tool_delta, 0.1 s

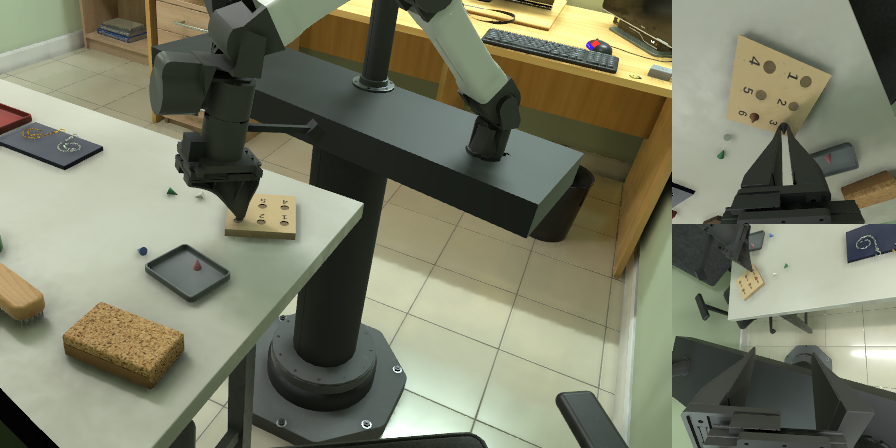R -150 324 1079, 12 79 -60, -77 46 44, 75. L -83 476 720, -13 99 -7, 50 1 -87, 8. Camera 508, 6 56 83, 99 -11 0

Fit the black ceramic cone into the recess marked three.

R500500500 L499500502500500499499
